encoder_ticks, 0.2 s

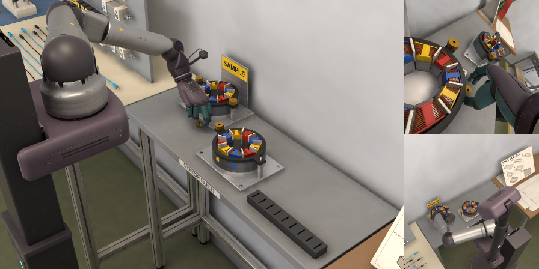R joints -69 97 -63 76 48 62 101, 505 166 881, 0 0 -100, 2 -100 0, 40, tips 15 19 125, 24 74 125, 6 74 126, -10 40 66, -21 39 60. Torso joints 882. Base. Camera -268 -969 1806, 46 67 -58, 81 -58 -2
1258,3151,1337,2918,2600,2753,3195,40,15,19,125,24,74,125,6,74,126,-10,40,66,-21,39,60,882,0,0,2048

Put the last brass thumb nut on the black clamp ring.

1262,3165,1345,2906,2603,2745,3205,39,15,20,125,24,74,125,6,74,126,-10,40,66,-21,39,60,882,0,0,2048
